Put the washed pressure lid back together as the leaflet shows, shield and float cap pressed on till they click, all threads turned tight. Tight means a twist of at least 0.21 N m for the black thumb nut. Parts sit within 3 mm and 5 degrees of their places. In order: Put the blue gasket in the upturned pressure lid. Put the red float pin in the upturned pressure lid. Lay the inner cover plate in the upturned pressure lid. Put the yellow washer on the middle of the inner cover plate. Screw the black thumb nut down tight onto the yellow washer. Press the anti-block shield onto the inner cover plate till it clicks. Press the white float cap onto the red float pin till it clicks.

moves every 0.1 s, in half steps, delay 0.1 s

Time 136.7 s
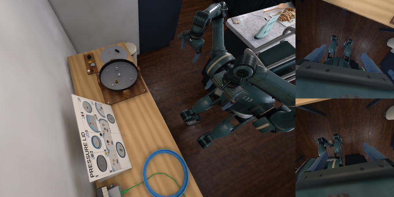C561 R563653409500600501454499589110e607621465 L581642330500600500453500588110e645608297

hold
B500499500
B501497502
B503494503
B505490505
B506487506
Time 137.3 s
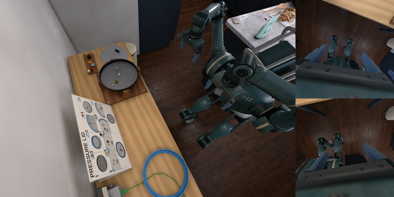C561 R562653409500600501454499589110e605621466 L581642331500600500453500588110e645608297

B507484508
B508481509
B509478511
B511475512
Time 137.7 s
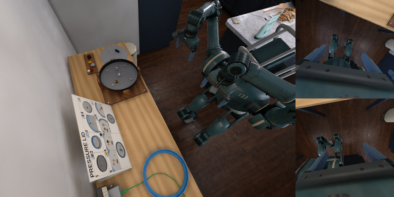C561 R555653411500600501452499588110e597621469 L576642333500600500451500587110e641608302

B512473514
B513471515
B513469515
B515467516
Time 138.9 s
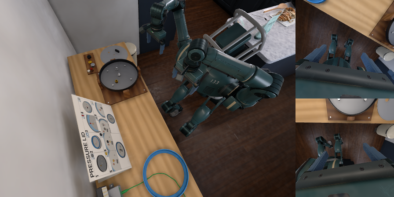C561 R511653422500600501439499580110e545621486 L544642349500600500438500579110e612608327

B517462519
B517462519
B517462519
B516464518
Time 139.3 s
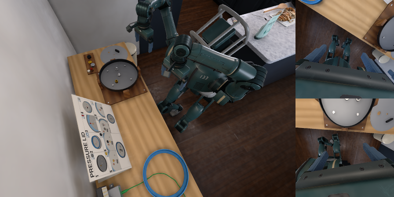C561 R494653425500600501435499576110e524621490 L531642353500600500434500575110e601608335

B515466517
B514468516
B514469515
B513471514
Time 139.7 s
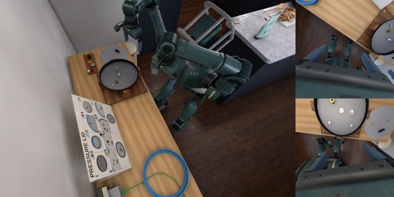C561 R479653426500600501431499572110e505621493 L519642356500600500430500571110e590608342

B511474513
B510477512
B509479511
B508482509
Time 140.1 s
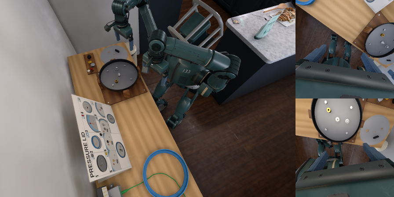C561 R467653427500600501428500570110e490621495 L510642359500600500427500569110e581608347

B507485507
B505488506
B504491505
B502494503
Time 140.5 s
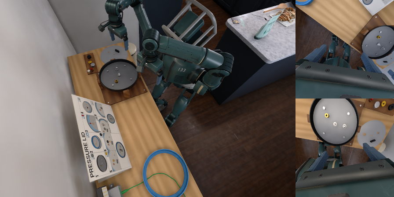C561 R459653427500600501427499568110e481621495 L504642360500600500426500567110e576608350

hold
hold
hold
hold
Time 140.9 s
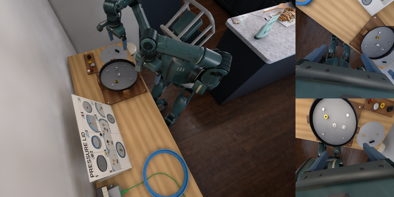C561 R458653427500600501426500568110e480621496 L503642360500600500425500566110e575608351

hold
hold
R482510500500502500460e480512501 L510506481500498500460
R457520502500506500460e461526501 L521514460500496500460
R435532504500510500460e456528498 L532524437500492500460
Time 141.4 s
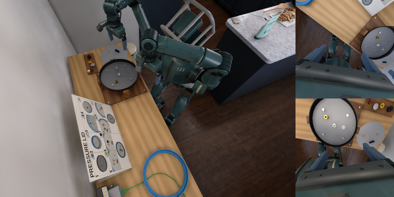C561 R457654427500600501427499568107e478622496 L504642359500600500425500566106e576608350

R418538504500512500460e462524495 L540530420500490500460
R409544506500514500460e465520492 L548532410500490500460e551520440
R404546505500514500460 L549534406500490500460e549530432
R402546505499514502465 L549536406500488500466e549530441
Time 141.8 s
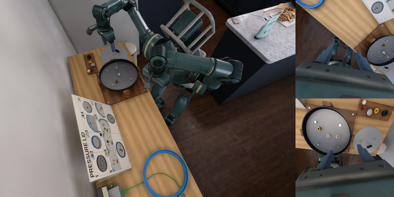C561 R440662428501600501433500574071e469628495 L512648343499600500421500561070e585611340

R403546507499514502500 L549536406500488500500e548526453
R403546507500514500500 L549534406500488498500e546526462
R404546505500514500500 L549534406500490498500
R404548505500514502500 L549534406500490500500e540542453
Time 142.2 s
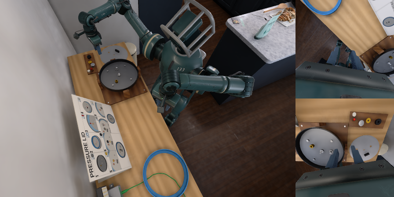C561 R419672430501600500441500581036e462631490 L523656322500600500416499554036e596617329

R409552506499514502500 L549534406498488500500e538544456
R423566505499516502500 L549534406498488500500e533538467
R441582502499518502500 L547534406500488498500e529532474
R467592500500518500500 L547534406500488498500e525530477
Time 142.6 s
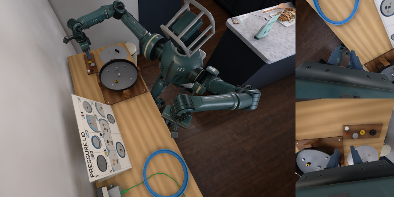C561 R401684431500600500450500587036e455635484 L534664301499600500411499547036e604626320

R489592499500516500500 L549534406498490500500e521530478
R500576500 L549534406498490500500
R502554500 L549534406500488500500e512542472
R500528498 L548536404500488500500
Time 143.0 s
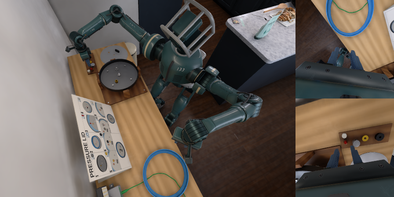C561 R396703431500600500460500592036e451641484 L544671281500600500408500539036e609633315

R500508498 L549536406498488500500
L547538408498488499500
L544546413500488498500e488540478
L534568430500484500500
